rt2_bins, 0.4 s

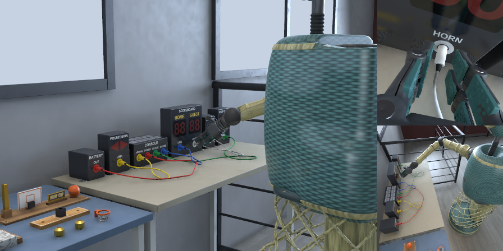R 922 -316 62, 78 15 -61, 19 -98 0, 28. Base. Camera -850 1317 515, 74 -65 -15, -66 -75 0

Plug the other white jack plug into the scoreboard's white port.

0 85 120 180 126 135 128 100 128 128 128
